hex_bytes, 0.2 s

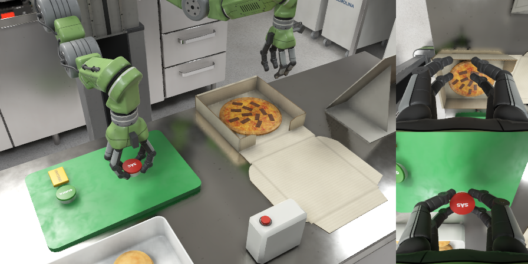R -164 693 712, -1 100 0, 86 1 50, 22, tips 19 -18 146, 18 19 145, -18 22 146, -18 -20 146. L 251 660 1124, 0 100 0, 49 0 -87, 34, tips 18 25 147, 18 -25 147, -18 -26 147, -18 25 147. Base. Camera 780, 0 63 77, 100 0 0

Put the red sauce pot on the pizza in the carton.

861A397F9800800800F19800800800800800800800800800800800800800800800800800800BB3800800800800800800800800800800800800800800800
